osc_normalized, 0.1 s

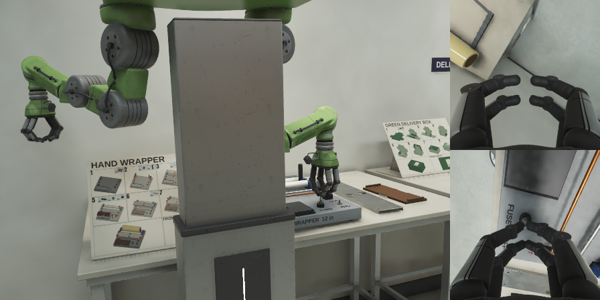R 156 -427 100, -1 1 -100, 97 25 -1, 1, tips 19 -7 146, 18 9 146, -18 6 146, -18 -5 146. L 497 493 311, 0 0 -100, -57 82 0, 14, tips 18 15 131, 18 -15 131, -18 -15 130, -18 15 131. Base. Camera -947 273 462, 94 -29 -15, -30 -95 -4

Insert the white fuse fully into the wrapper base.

[0.000, 0.000, 0.000, 0.000, 0.000, 0.000, 0.98, 0.000, 0.000, 0.000, 0.000, 0.013, 0.000, 0.000, 0.013, 0.000, 0.000, -0.013, 0.000, 0.000, 0.000, 0.000, 0.000, 0.000, 0.000, 0.78, 0.000, 0.000, 0.000, 0.000, 0.000, 0.000, 0.000, 0.000, 0.000, 0.000, 0.000, 0.000, 0.000, 0.000, 0.000]
